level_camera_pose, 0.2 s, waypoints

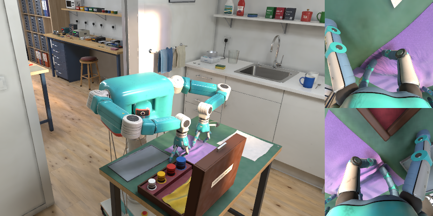R 120 836 1232, 0 100 0, -75 0 66, 14, tips 0 -16 120, 90 0 113, 0 11 119, -88 0 115. L 263 835 1396, 0 100 0, 75 0 -66, 20, tips 0 18 122, 95 0 110, 0 -15 122, -93 0 111. Base. Camera 847, 1 41 91, 100 -2 0
R530709558500600500425500566014t500500500i500500500m500500500r500500500 L566709599500600500575500434020t500500500i500500500m500500500r500500500 B500500500

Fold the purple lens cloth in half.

R530709558500600500425500566010t500502500i494500504m500498500r503500502 L566709599500600500575500434010t500495498i497500503m500509496r503500503
